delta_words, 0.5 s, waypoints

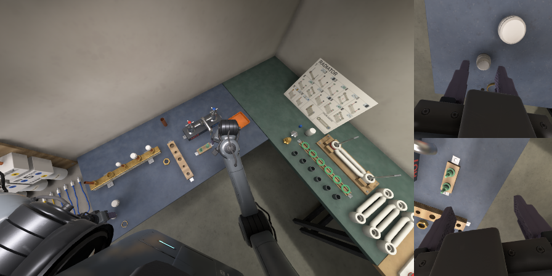R 82 714 237, 0 100 0, 93 0 -37, 94. L -540 892 -124, 0 100 0, 85 0 53, 43. Base. Head 22 69. Camera 945, 0 93 36, 100 0 0

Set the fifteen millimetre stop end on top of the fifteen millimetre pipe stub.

R right 0 L right 1 down 39 away 1 tipaway 0 B500500500 E501500
